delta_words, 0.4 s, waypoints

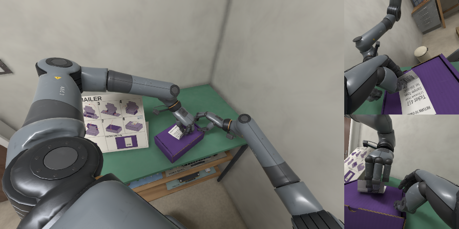R 137 523 443, -68 72 12, -41 -52 75, 35, tips 18 22 123, 26 73 125, 6 74 124, -15 73 121. L 67 520 392, 10 99 -2, -82 9 56, 0, tips 17 -37 124, 24 -50 125, 6 -52 124, -13 -41 62. Base. Head 32 45. Camera 619, 0 71 71, 100 0 0

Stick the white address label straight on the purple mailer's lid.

R left 1 down 6 tipaway 0 open 3t499498500i500500500m500500500r500500500 L right 0t501498500i500502498m500500500r500500500 B500500500
